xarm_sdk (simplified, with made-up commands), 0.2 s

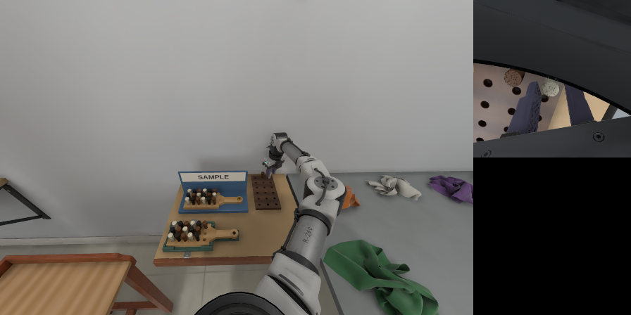R 907 -156 54, 7 4 -100, 55 -83 0, 28. Base. Camera 257 4 647, 80 3 -60, 4 -100 0
arm.set_servo_cartesian([907.1, -156.2, 53.6, 179.8, -4.8, 33.6])
arm.set_gripper_position(217)
base.move(0.0, 0.0, 0.0)

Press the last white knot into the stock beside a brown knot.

arm.set_servo_cartesian([906.7, -156.3, 53.4, 179.8, -4.8, 33.6])
arm.set_gripper_position(0)
